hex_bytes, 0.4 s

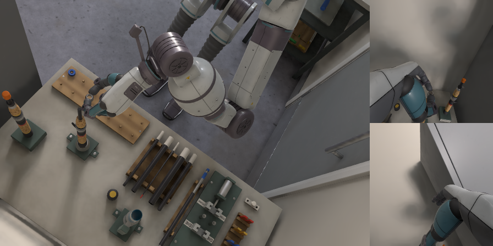R -150 474 576, 21 43 -88, -91 -25 -34, 119, tips 21 -14 152, 30 130 154, 6 130 155. L -41 843 358, -65 74 16, 26 3 97, 5, tips 24 -39 133, 27 -73 136, 9 -56 79. Camera 1957, 23 91 34, 97 -25 0

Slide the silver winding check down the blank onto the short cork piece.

8008008008008008000008008008008008008008008008008546A98A6800800800FFF800800800800800800800800800
